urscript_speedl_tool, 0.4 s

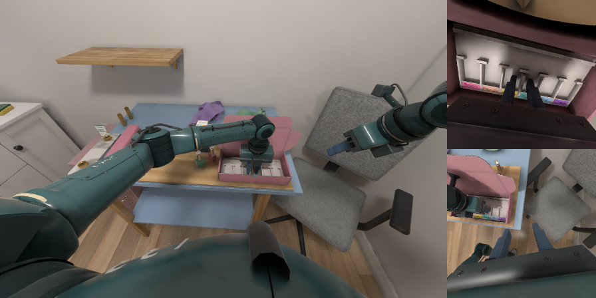R 318 294 297, -11 89 44, 97 -1 26, 46. L 114 485 374, 0 100 -1, 100 0 -8, 22. Base. Camera 512, 0 70 71, 100 0 0

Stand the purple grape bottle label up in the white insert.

speedl(in_tool([0.020, -0.062, -0.028, 0.33, 0.19, -0.08]), a=5) # right
rq_move(149) # right
speedl(in_tool([-0.021, -0.024, -0.105, -0.02, 0.04, 0.09]), a=5) # left
rq_move(163) # left
set_base([0.000, 0.000, 0.000])
